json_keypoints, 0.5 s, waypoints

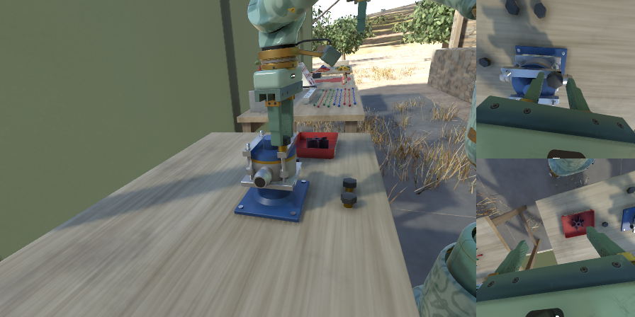R 399 -244 369, 0 0 -100, 0 100 0, 110. L 525 260 171, 0 0 -100, 13 99 0, 42. Base. Camera 401 707 309, 42 -84 -36, -91 -41 -11
{"right": {"points": [399.4, -243.8, 488.9, 399.4, -308.8, 368.9, 399.3, -178.8, 368.9]}, "left": {"points": [524.7, 260.2, 291.1, 528.7, 290.8, 171.0, 520.5, 229.2, 171.1]}, "base": [0.0, 0.0, 0.000]}

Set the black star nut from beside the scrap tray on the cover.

{"right": {"points": [398.9, -243.9, 489.1, 399.0, -308.9, 369.1, 398.9, -178.9, 369.1]}, "left": {"points": [534.6, 199.0, 341.8, 515.6, 223.2, 221.8, 553.9, 174.2, 221.9]}}
